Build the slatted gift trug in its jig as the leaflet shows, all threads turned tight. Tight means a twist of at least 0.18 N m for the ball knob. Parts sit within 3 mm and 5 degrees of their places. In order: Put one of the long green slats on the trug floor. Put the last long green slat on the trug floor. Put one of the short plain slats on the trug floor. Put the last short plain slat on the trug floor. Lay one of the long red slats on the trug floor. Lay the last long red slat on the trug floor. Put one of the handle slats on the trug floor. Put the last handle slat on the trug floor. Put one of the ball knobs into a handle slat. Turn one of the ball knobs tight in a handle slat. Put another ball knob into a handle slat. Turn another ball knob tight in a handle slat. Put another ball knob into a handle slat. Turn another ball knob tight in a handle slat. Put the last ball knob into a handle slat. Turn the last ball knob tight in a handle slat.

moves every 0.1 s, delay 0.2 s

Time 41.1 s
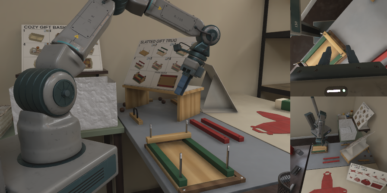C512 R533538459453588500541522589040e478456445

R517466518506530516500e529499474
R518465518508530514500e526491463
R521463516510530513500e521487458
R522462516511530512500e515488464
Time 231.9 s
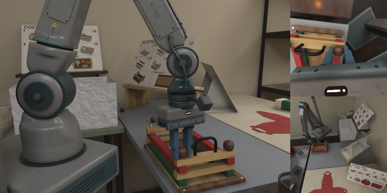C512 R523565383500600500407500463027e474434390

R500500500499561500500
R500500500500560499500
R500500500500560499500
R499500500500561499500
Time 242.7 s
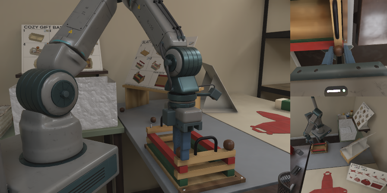C512 R524566384500600500531500405027e481448433

hold
R500499500500500500510
R500500500500500500509
hold
hold
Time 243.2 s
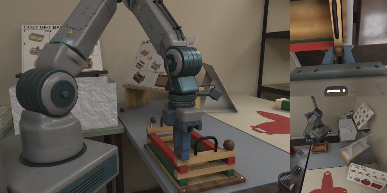C512 R524566384500600500530500405027e481449433

R500500500500488500500
R499500500500467500500
R499500499500451500500
R500500499500446500500
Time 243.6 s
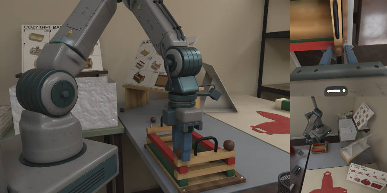C512 R524566384500600500536500407036e481448433

R501500500500446501500
R500500500500445501500
R500500500500445500500
R499499500500446500500
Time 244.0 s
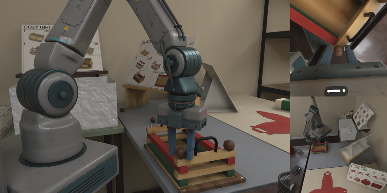C512 R524566383500600500589500454036e479442422

R500499500500446500500
R500500500500445501500
R500500500500445501500
R500500500500446501500
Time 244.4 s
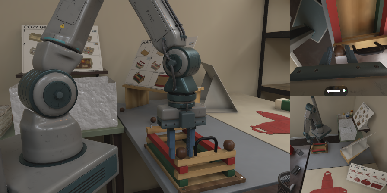C512 R523565384500600500595500531036e477438411

R500500500500446500500
R500500500500445500500
R500500500500445501500
R500500500500446501500
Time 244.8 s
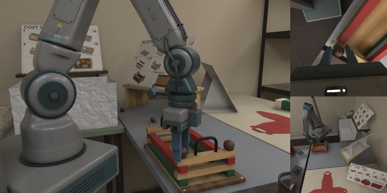C512 R524565383500600500546500589036e476436404

R500500500500458500500
R499500500500478500500
hold
hold
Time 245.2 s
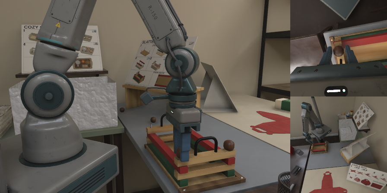C512 R524565383500600500475500597036e475435399

hold
R500500500500500500464
hold
hold
